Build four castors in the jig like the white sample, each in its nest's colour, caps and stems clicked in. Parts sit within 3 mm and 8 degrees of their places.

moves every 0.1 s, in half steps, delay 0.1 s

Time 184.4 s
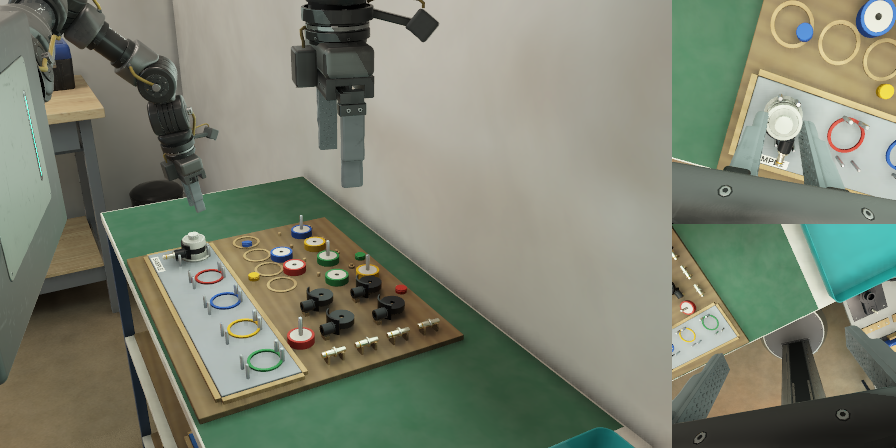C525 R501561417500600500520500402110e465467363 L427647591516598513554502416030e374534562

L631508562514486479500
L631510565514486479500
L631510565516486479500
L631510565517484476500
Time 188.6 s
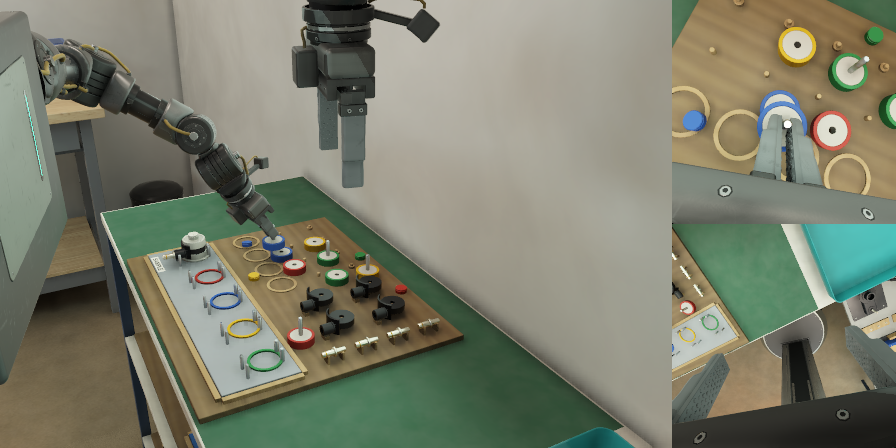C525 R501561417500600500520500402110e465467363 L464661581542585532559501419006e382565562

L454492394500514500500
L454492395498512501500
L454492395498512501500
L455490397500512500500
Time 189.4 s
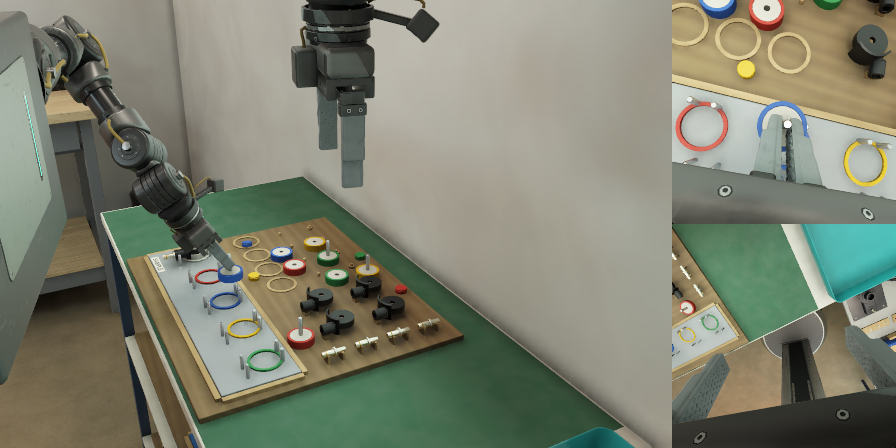C525 R501561417500600500520500402110e465467363 L446658540547585524545500411006e377557562

L496520491
L499510498
hold
hold
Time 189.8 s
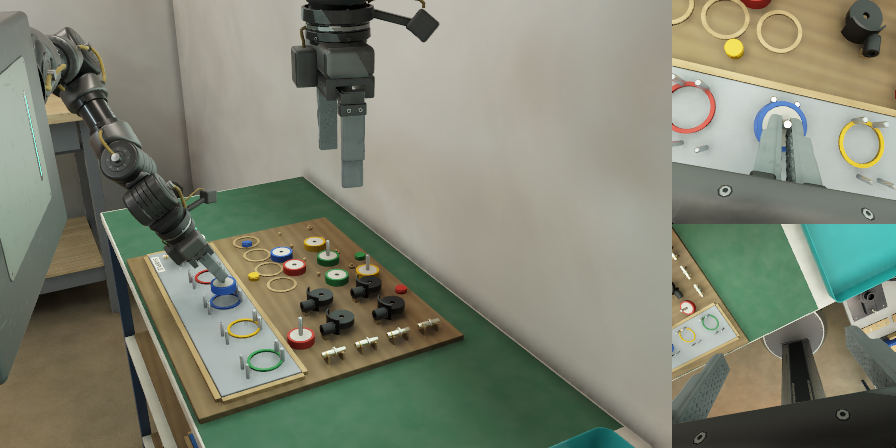C525 R501561417500600500520500402110e465467363 L444661536547585524544500410006e376561562

hold
hold
L502516499496502506500
L503530501493502513500
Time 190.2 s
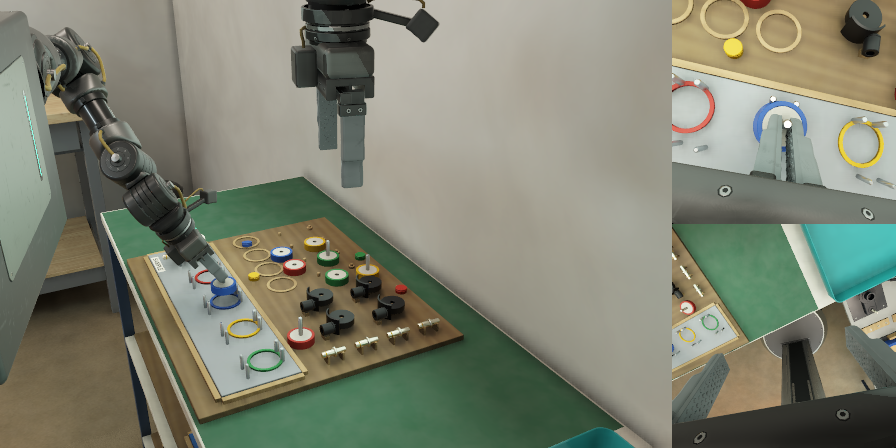C525 R501561417500600500520500402110e465467363 L444661536547585524544500410006e376561562

L503532501493500513500
L501524502
L503516501
L505508502
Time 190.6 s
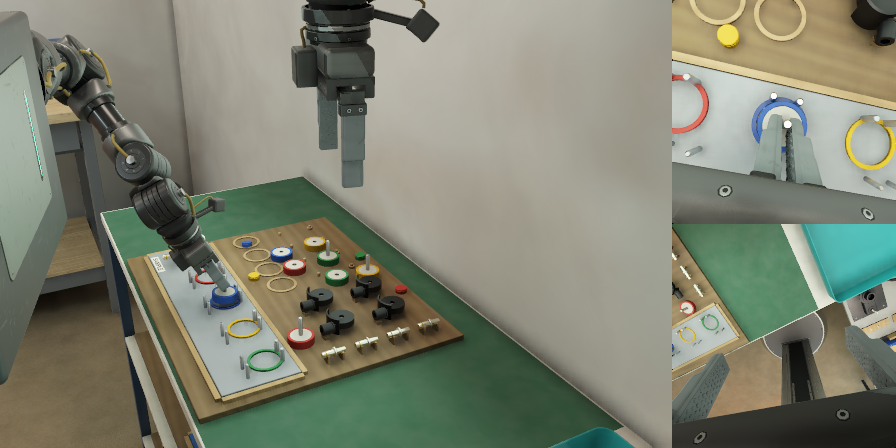C525 R501561417500600500520500402110e465467363 L445666536542589520544500410006e377565561

L502508499504500494500
L499510498506500486500
L497510499507500487500
hold
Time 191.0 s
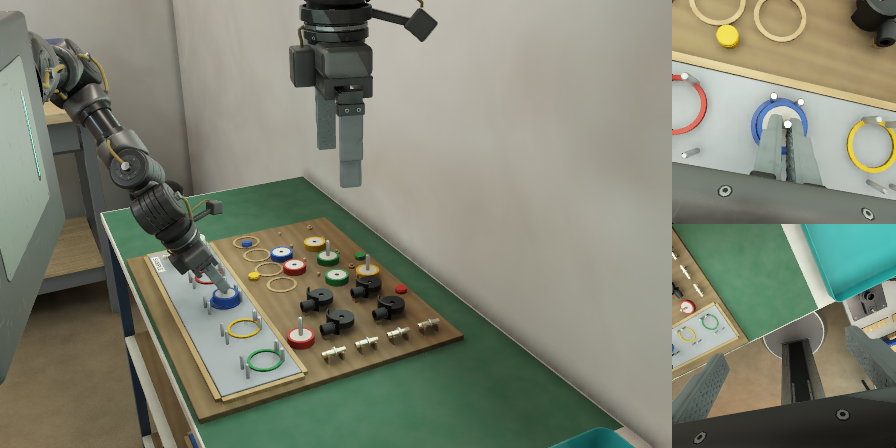C525 R501561417500600500520500402110e465467363 L445667536546586522544500410006e376567561

R503500501
hold
hold
L502502499495500507500
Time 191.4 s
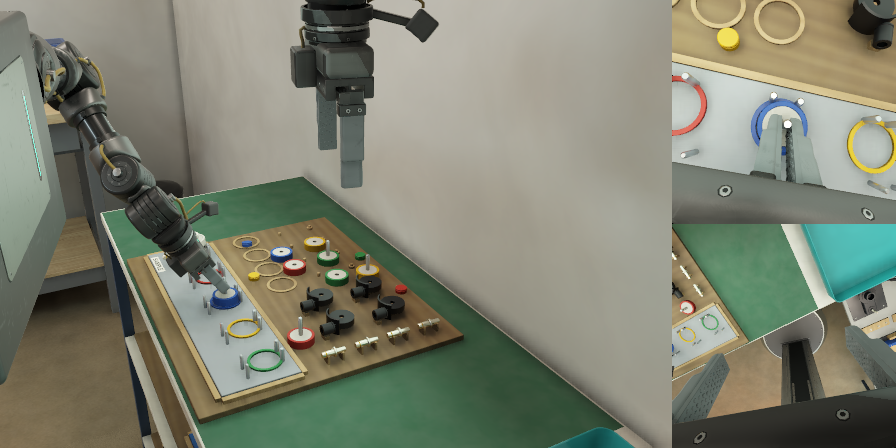C525 R501561417500600500520500402110e465467363 L445667536548585523544500410006e375567560

L500494500494500514500
L499496503496500513500
L501500502
L503504501499500503500
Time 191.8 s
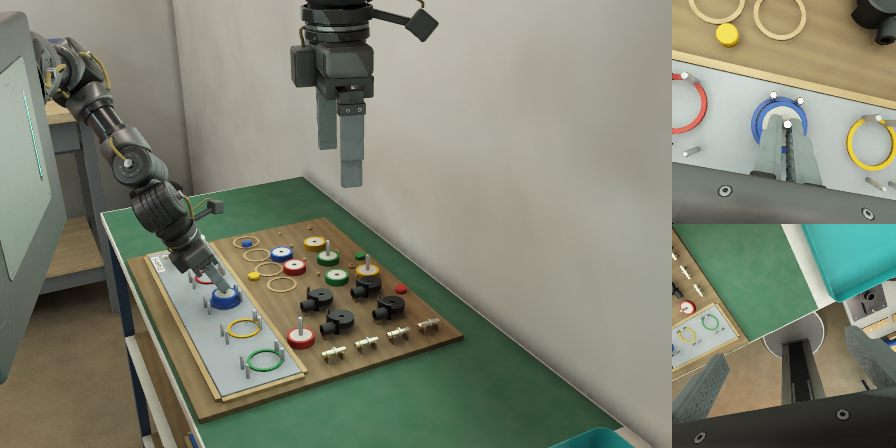C525 R501561417500600500520500402110e465467363 L445667536542588521544500410006e377566561

L505504502500500500500
L503506501503500492500
L500508500505500484500
L498508501507500487500
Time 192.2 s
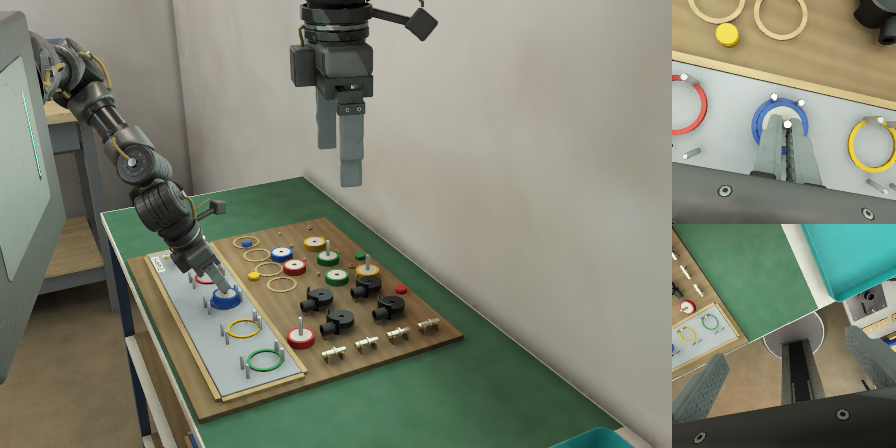C525 R501561417500600500520500402110e465467363 L445667536543588521544500410006e377566561

hold
L500502500
hold
hold
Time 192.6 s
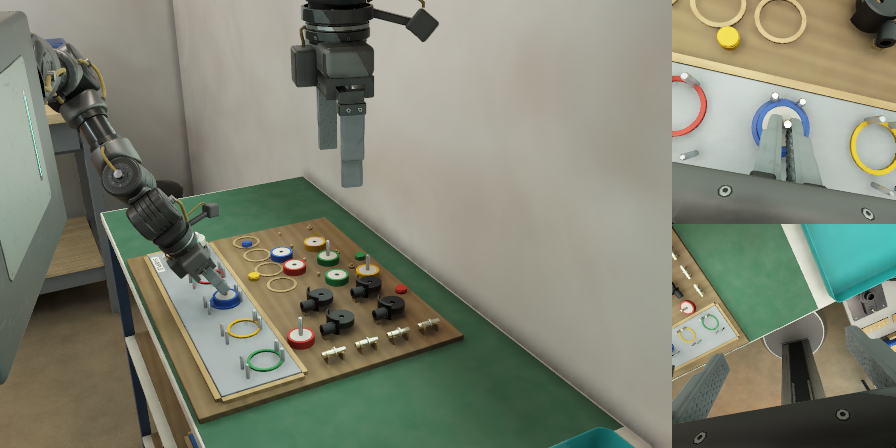C525 R501561417500600500520500402110e465467363 L445668536548585523544500410006e375568560

L500502500500500500516
hold
hold
hold
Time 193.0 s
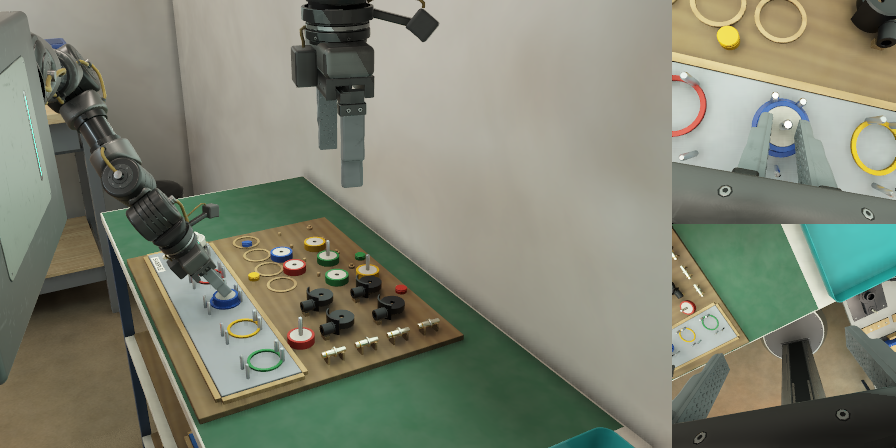C525 R501561417500600500520500402110e465467363 L445668537548585523544500410022e375568560

L500490500
L499476498
L515462504498500501500
L542458513496500504500
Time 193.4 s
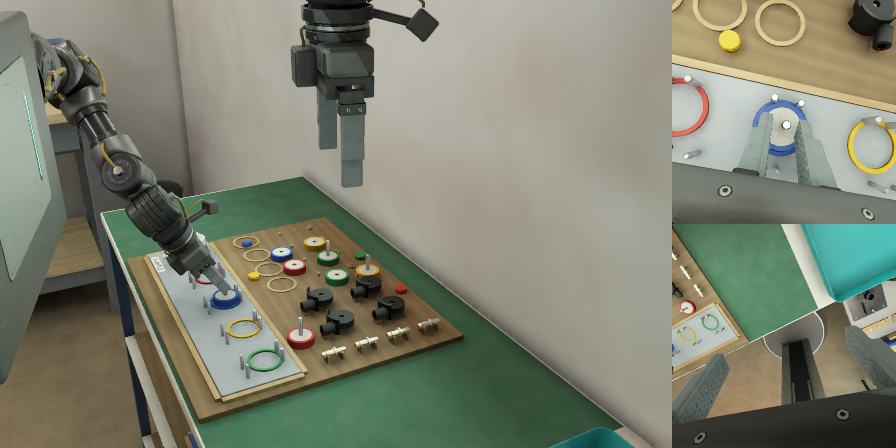C525 R501561417500600500520500402110e465467363 L445666536548585523544500410022e376567560

L570466528496500509508
L590482538496500511500
L599496542495500512500e556556492
L601502541493500513500e572560488
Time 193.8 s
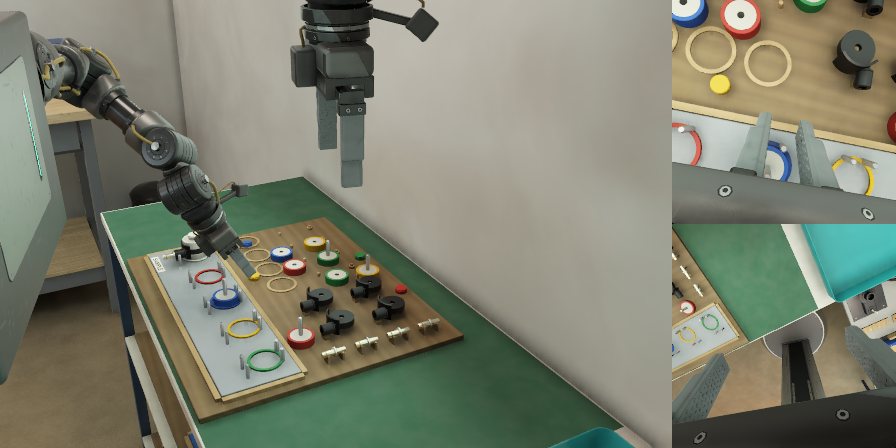C525 R501561417500600500520500402110e465467363 L459660542544588521543500410030e381566561

L604504542494500514500
L603504540496500513500
L605504539496500513500
L605504539495500512500
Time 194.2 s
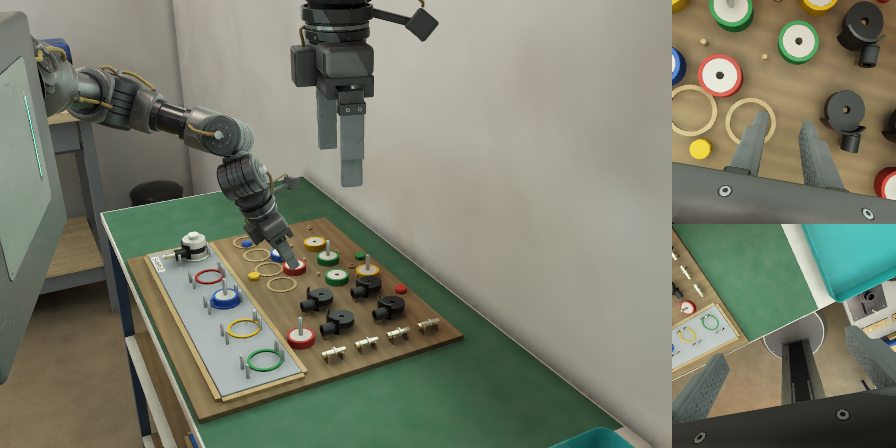C525 R501561417500600500520500402110e465467363 L480661550536592517544500410030e396578559

L605504539495500512500
L604504542495500512500
L603502540496500511500
L600502539496500511500
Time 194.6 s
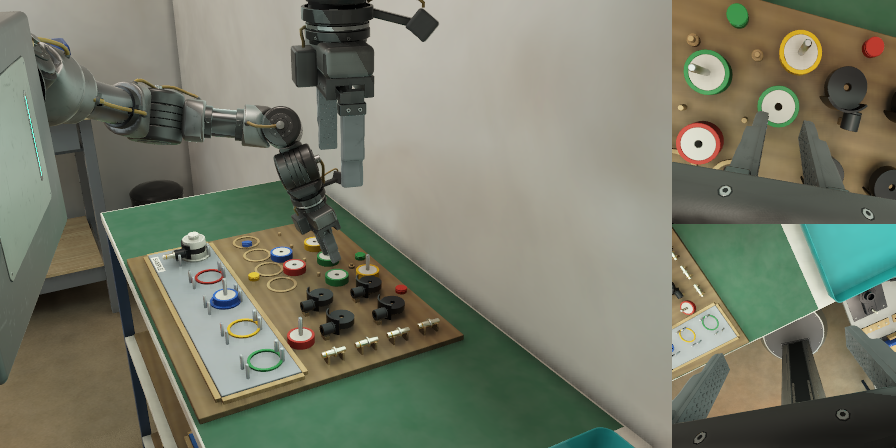C525 R501561417500600500520500402110e465467363 L501662558528595512543499410030e418585552

L585502531498500510500
L562502525499498507500
L533502517500498504500
L512500510
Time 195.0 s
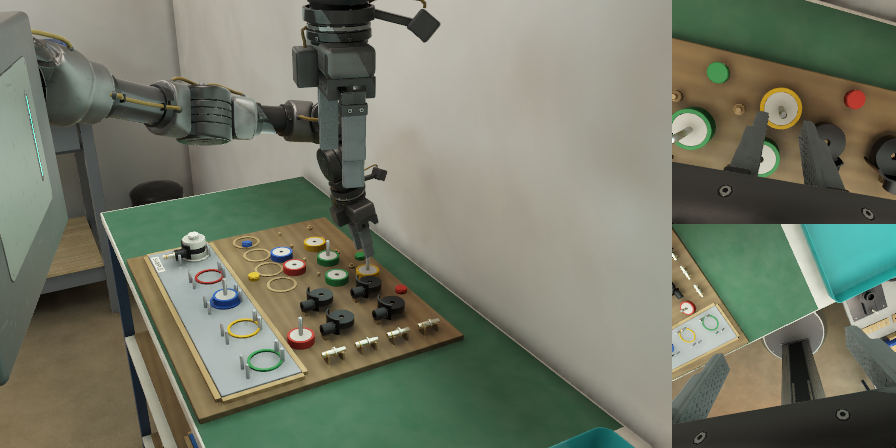C525 R501561417500600500520500402110e465467363 L516662564522597510544499410030e441582542

hold
hold
hold
L500508500
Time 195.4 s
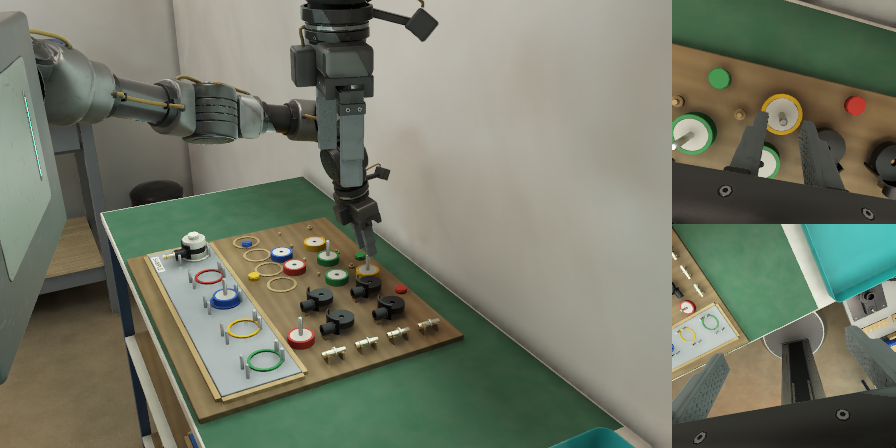C525 R501561417500600500520500402110e465467363 L517662564522597510544499410030e445581540

L498518501502500499500
L498532501
L498538501
L500534500
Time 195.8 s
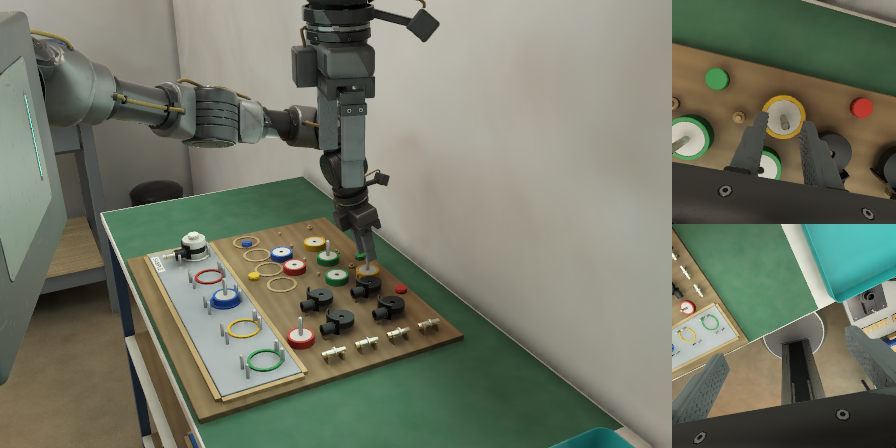C525 R501561417500600500520500402110e465467363 L516666565522597511544500410030e444582540

L500526500
L500514500
hold
hold
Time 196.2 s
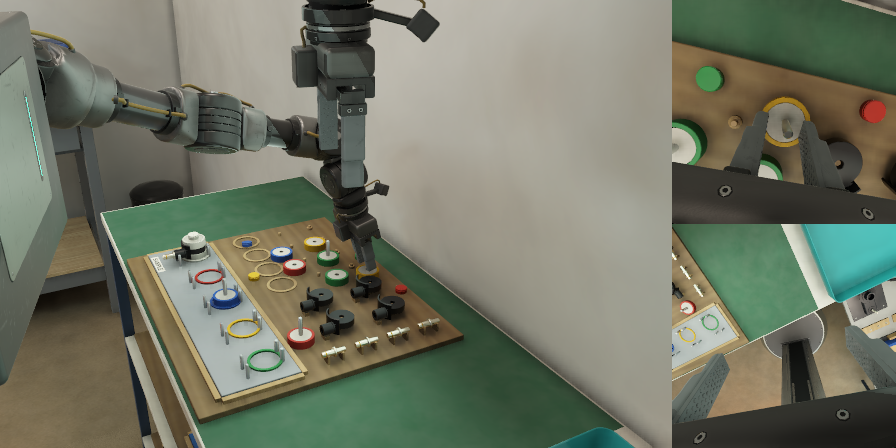C525 R501561417500600500520500402110e465467363 L516671565522597511544500410030e446584537

L499500498500500500470
hold
L500500500
hold
L500498500
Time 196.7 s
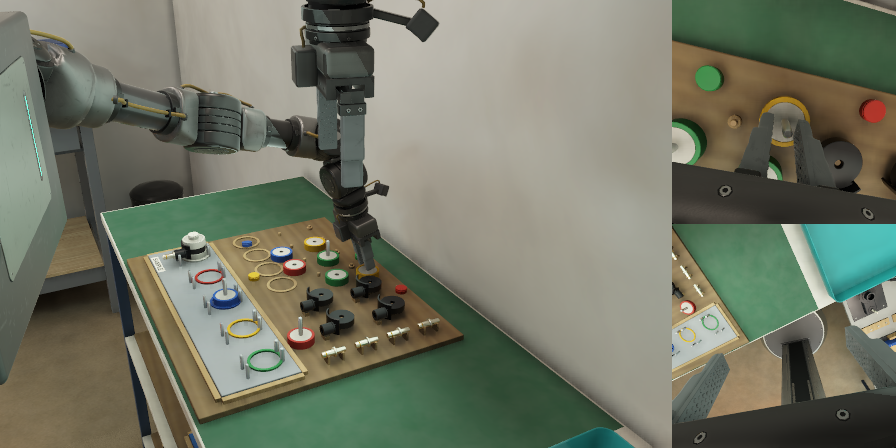C525 R501561417500600500520500402110e465467363 L516671565522597511544500410013e446584537

hold
hold
hold
L500482500
L498462496
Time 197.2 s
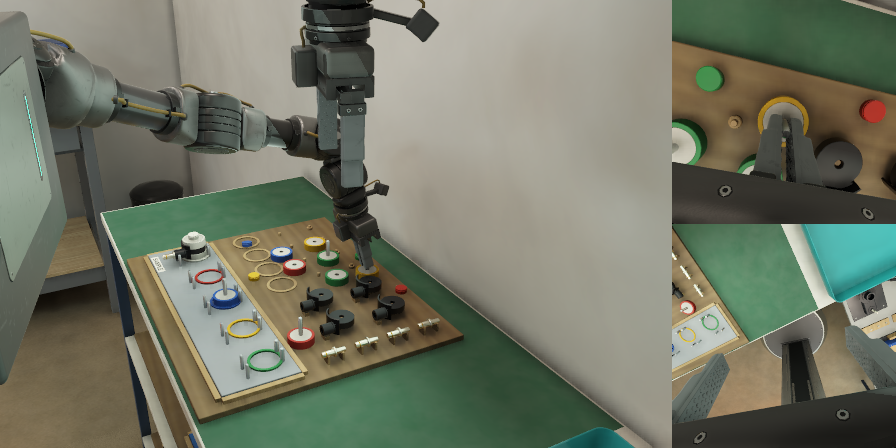C525 R501561417500600500520500402110e465467363 L516671565522597511544500410006e446584537

L483436484
L461428466
L435442445
L416470430
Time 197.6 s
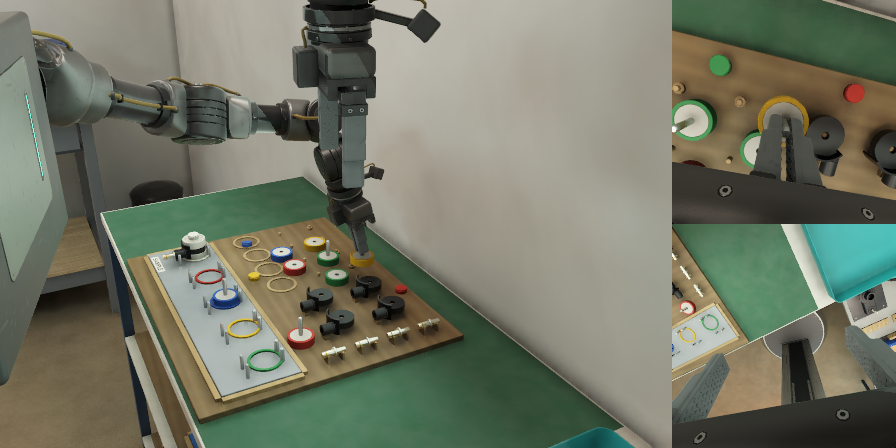C525 R501561417500600500520500402110e465467363 L512659560523597511544500410006e439582544

L406494419e419494540
L407500417e432474538
L404504414e441470534
L404504416e450478525
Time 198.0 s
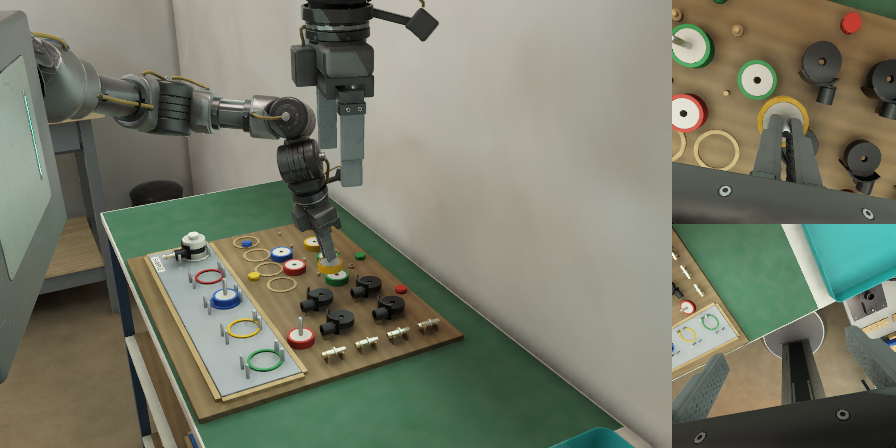C525 R501561417500600500520500402110e465467363 L495657545523597512544500410006e423581552

L403504414e461478520
L405500413e470478515
L406500415e482482509
L407502417e492484506
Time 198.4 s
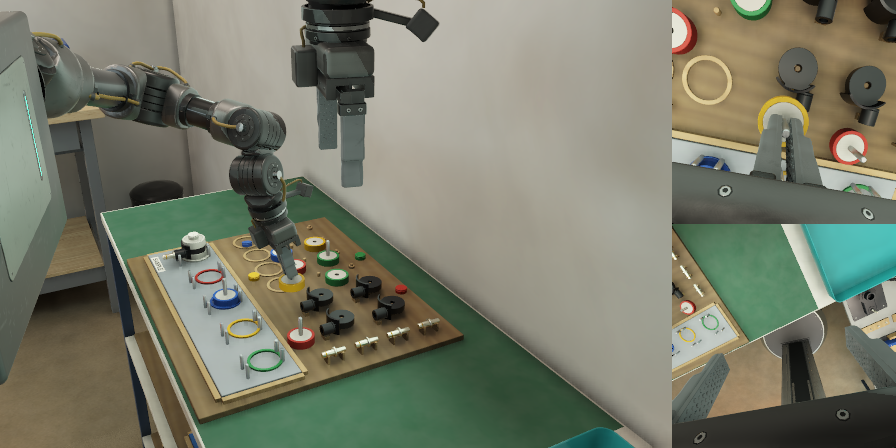C525 R501561417500600500520500402110e465467363 L476657529523597511544500410006e414576557

L407504417e504488503
L414504422e517492498
L438516444499500503500e521498498
L465526470
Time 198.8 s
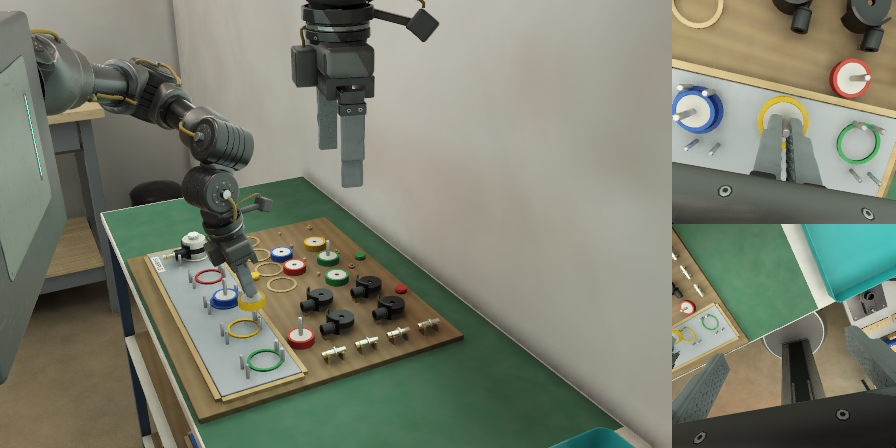C525 R501561417500600500520500402110e465467363 L459658513523597511544500410006e414574557

L488522490
hold
hold
hold
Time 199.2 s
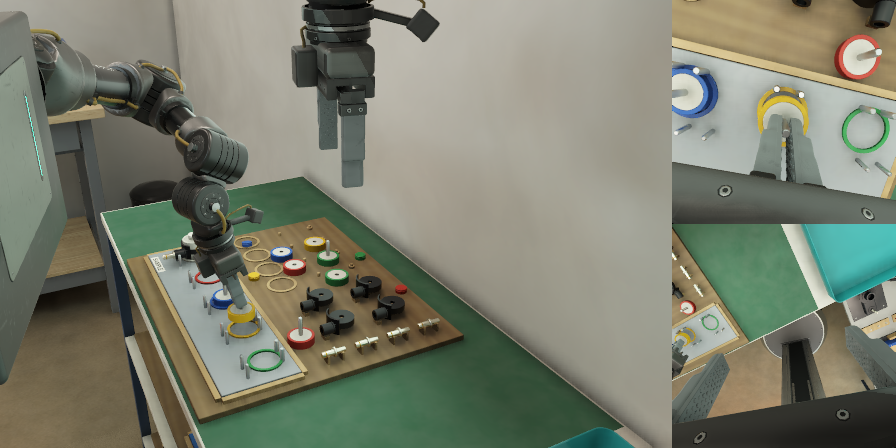C525 R501561417500600500520500402110e465467363 L456661511522597511544500410006e415575557

hold
L503516501496500506500
L503532501493502513500
L503534501495500512500
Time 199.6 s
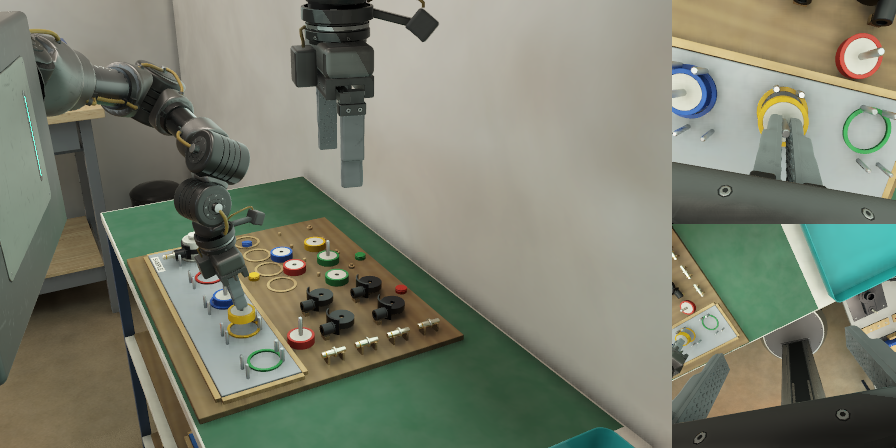C525 R501561417500600500520500402110e465467363 L456663511519598510544500410006e415575557

L503526501496500506500
L503516501
L504508503
L502504499504500491500
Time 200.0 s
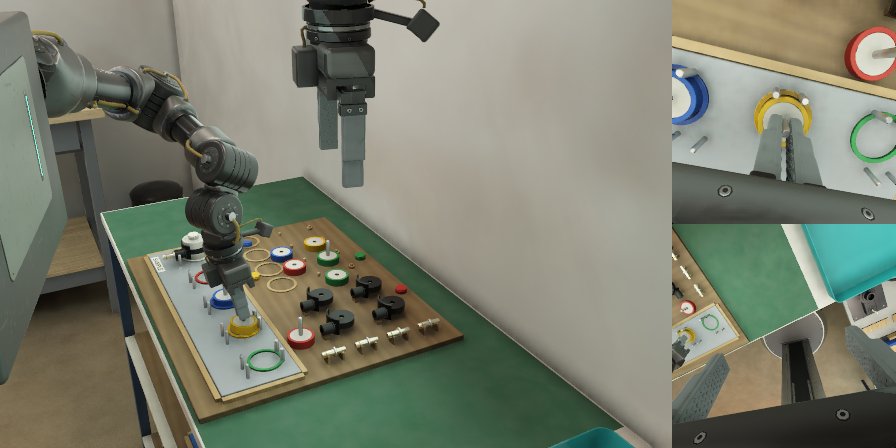C525 R501561417500600500520500402110e465467363 L457668512515599507544500410006e416578556

L497504499508500485500
L497504499
hold
L500502500500500500500
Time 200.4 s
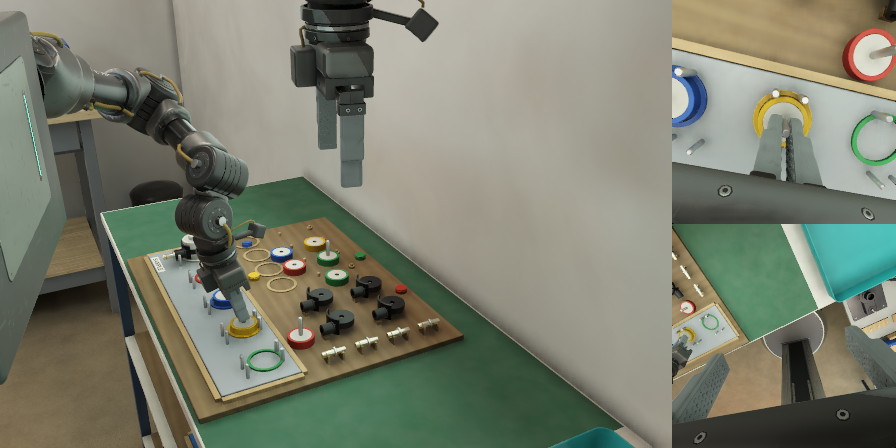C525 R501561417500600500520500402110e465467363 L457669512522597511544500410006e414579556

hold
hold
L500502500500500500516
hold
hold
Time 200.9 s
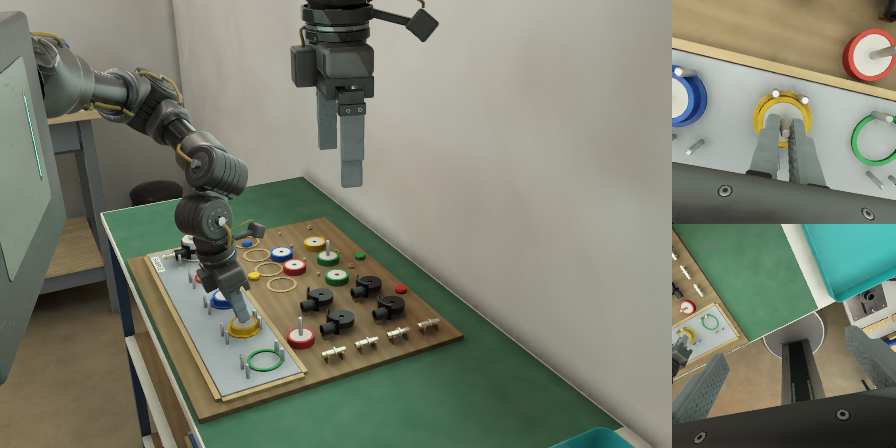C525 R501561417500600500520500402110e465467363 L457669512522597511544500410017e414579556

L500500500
L500492500
L500480500
L502458499
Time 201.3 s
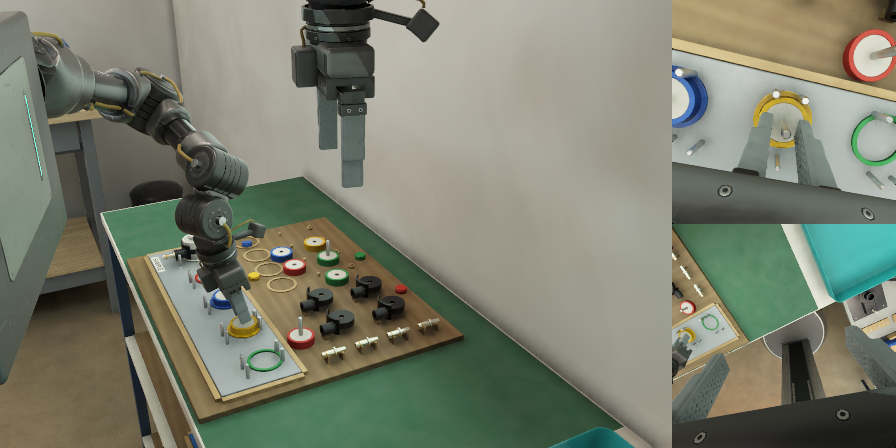C525 R501561417500600500520500402110e465467363 L457668512522597511544500410022e413579556

L504432498e521462507
L520428495497500504508e544450503
L541442488496500509500e570446492
L564474481493500517500e590454480
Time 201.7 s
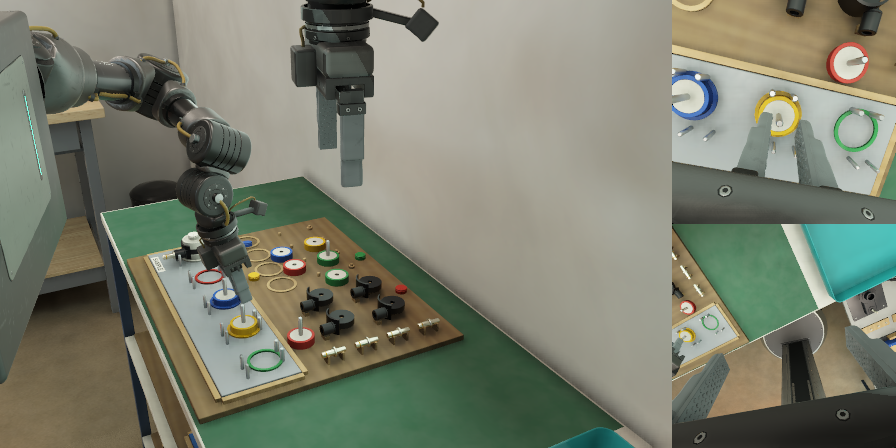C525 R501561417500600500520500402110e465467363 L459656511521597509544499410030e417572557

L581508478491500522500e597468470
L587532477491500522500e593492458
L585540478490500521500e582508454
L569534481492500515500
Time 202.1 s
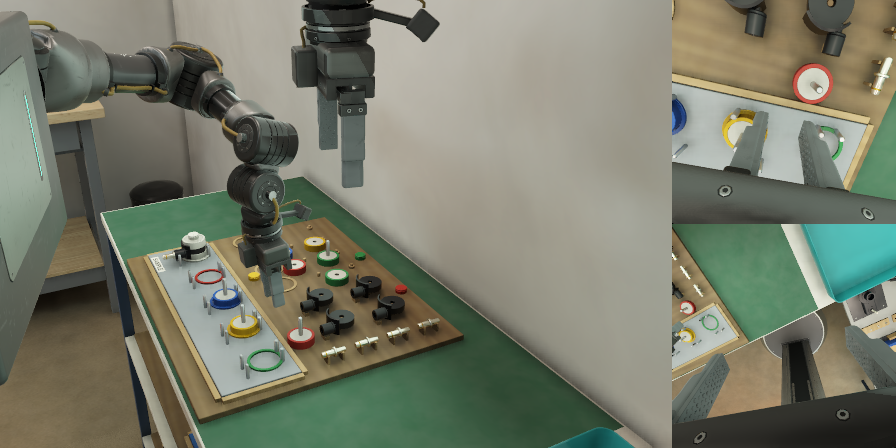C525 R501561417500600500520500402110e465467363 L475658507507600504544500410030e435566551

L548522485494500510500
L527512491496500506500
hold
hold
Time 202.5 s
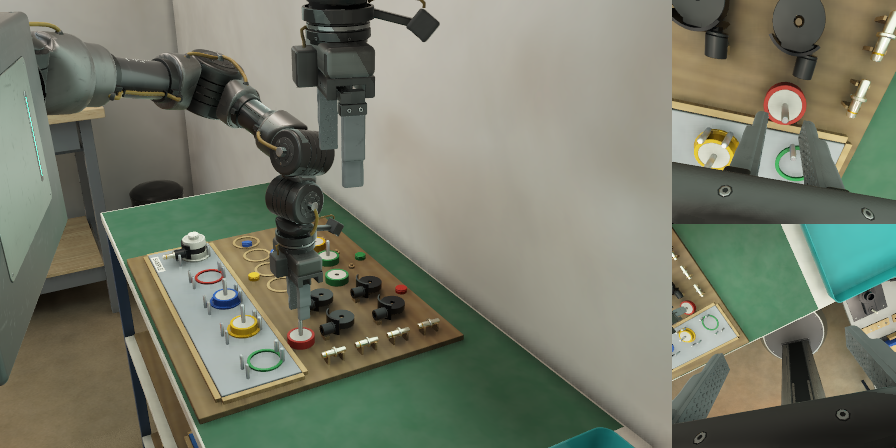C525 R501561417500600500520500402110e465467363 L483662504500600500544500410030e445568545

hold
L500508500
L502516499
L499530498
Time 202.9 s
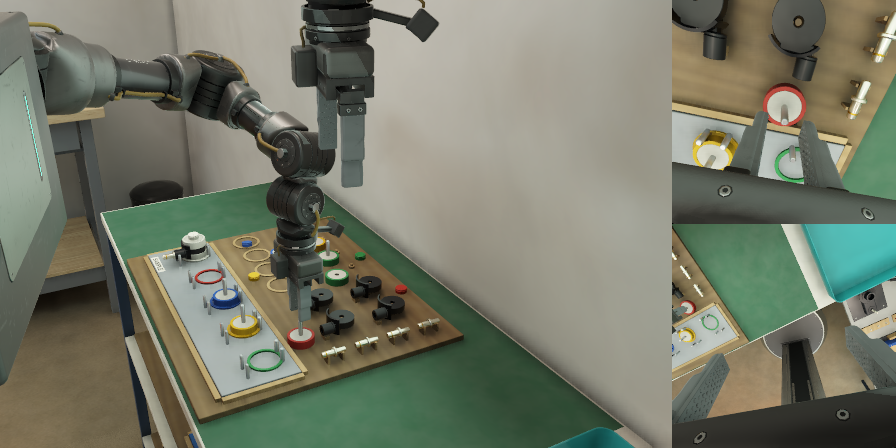C525 R501561417500600500520500402110e465467363 L483663504500600500544500410030e445569544

L499536498
L499534498
L500524500
L502512499
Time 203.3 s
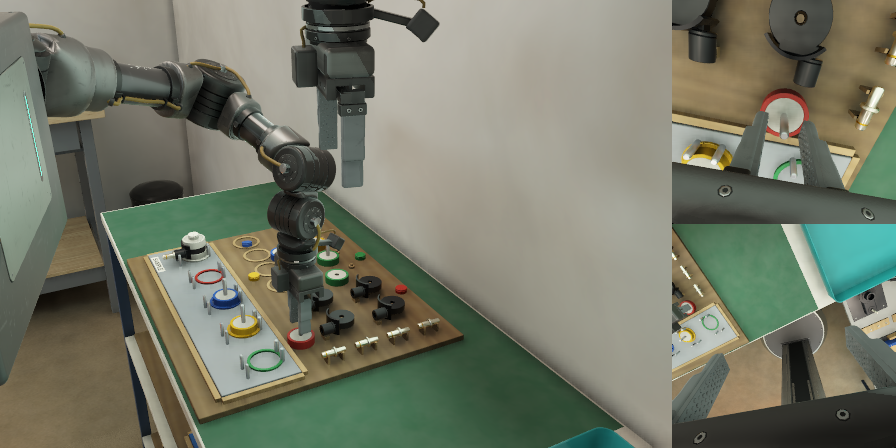C525 R501561417500600500520500402110e465467363 L483670504500600500544500410030e446573543

hold
L500500500
L500500500500500500470
hold
hold
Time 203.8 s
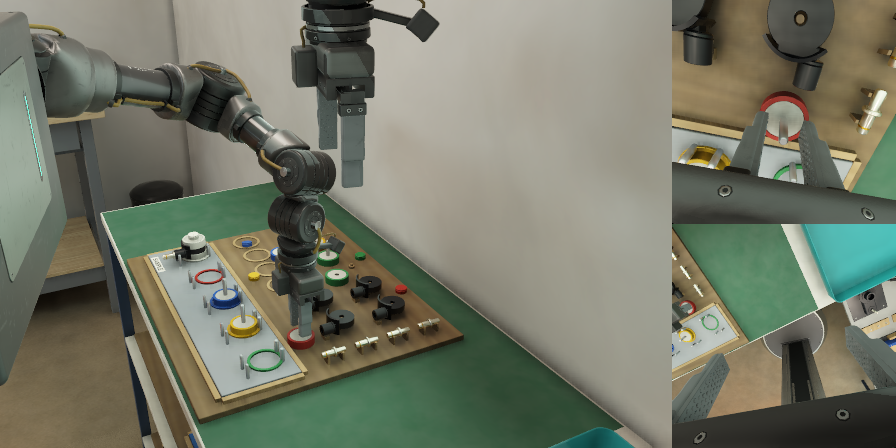C525 R501561417500600500520500402110e465467363 L484671504500600500544500410030e446574543

hold
hold
hold
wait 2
L498484501
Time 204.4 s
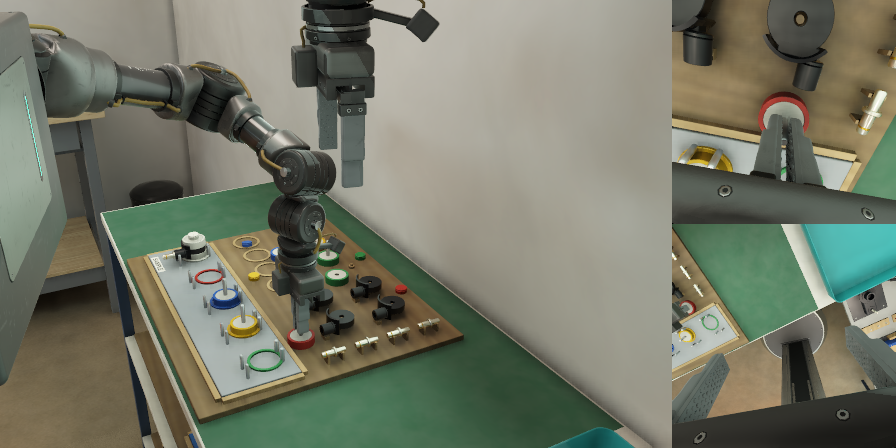C525 R501561417500600500520500402110e465467363 L484671504500600500544500410006e446574543

L496468502
L487444513
L474434529
L451444554
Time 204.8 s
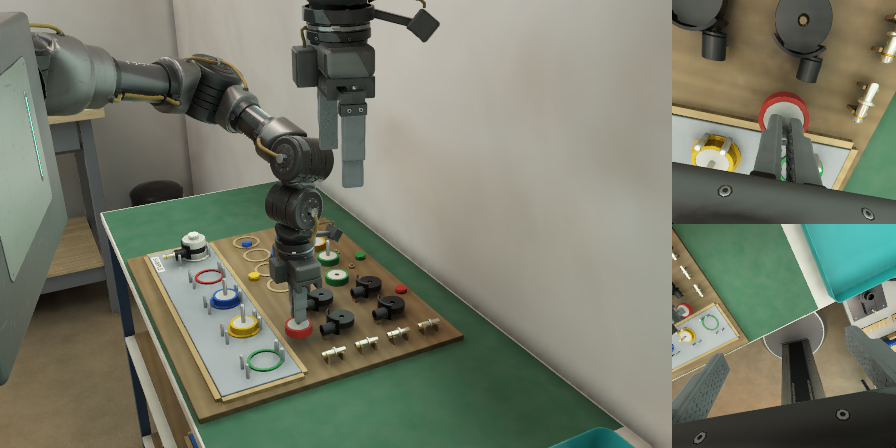C525 R501561417500600500520500402110e465467363 L482664506500600500544500410006e445570545

L435464571
L425480582
L426484584
L425486582
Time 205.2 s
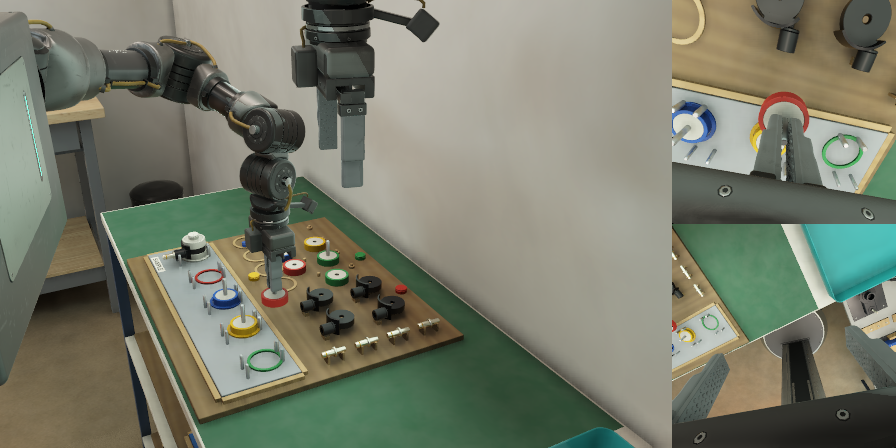C525 R501561417500600500520500402110e465467363 L470657520500600500544500410006e430564554

L426484580
L424484580
L425484582
L425486582
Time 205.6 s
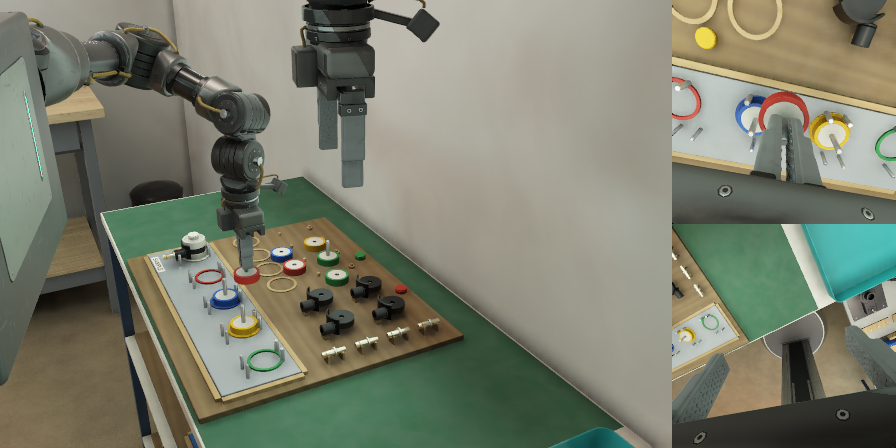C525 R501561417500600500520500402110e465467363 L455654536500600500544500410006e410559562

L426484584
L427486581
L428492580
L439520566
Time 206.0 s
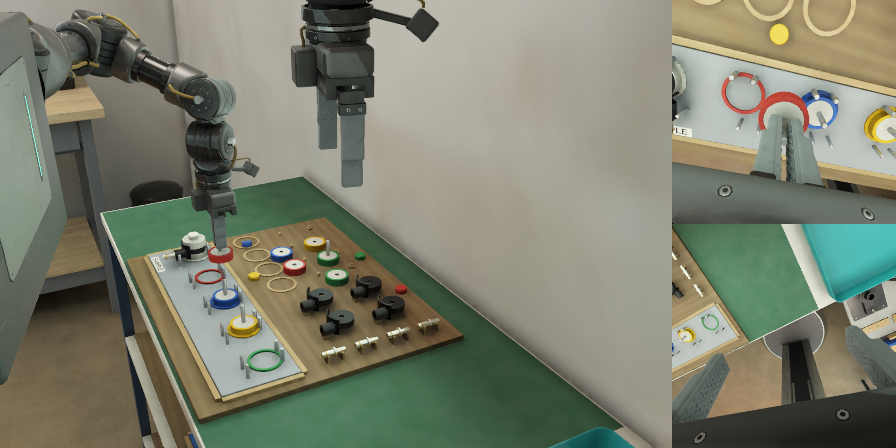C525 R501561417500600500520500402110e465467363 L440651552500600500544500410006e390553564

L453546550502500499500
L474554529
L490544512
L502524499
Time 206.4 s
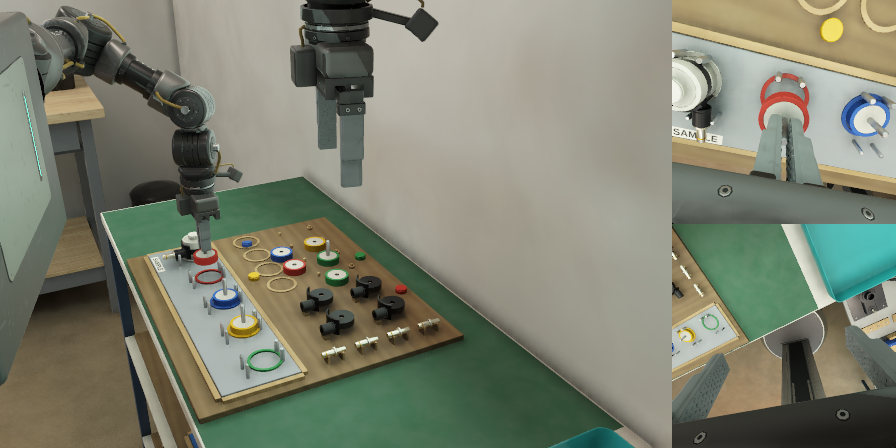C525 R501561417500600500520500402110e465467363 L432659561500600500544500410006e383552564

L501508497
hold
hold
hold
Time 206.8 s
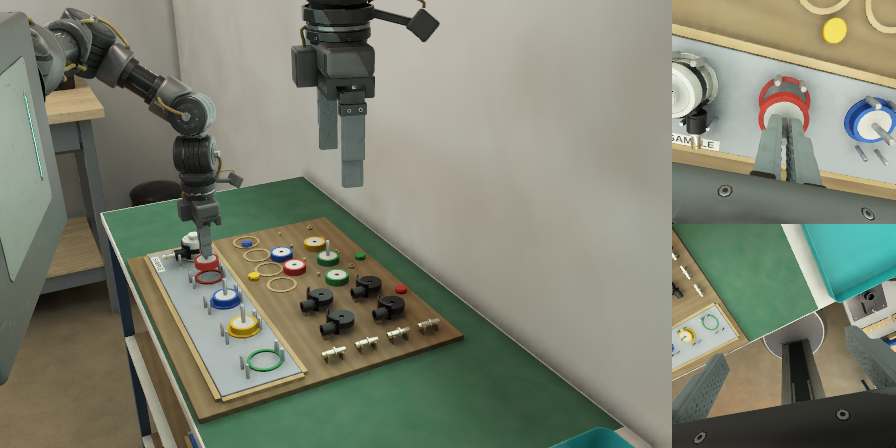C525 R501561417500600500520500402110e465467363 L432661561500600500544500410006e384553564

L503516501496500506500
L504532500493500513500
L504536500495500512500e547518501
L503528501
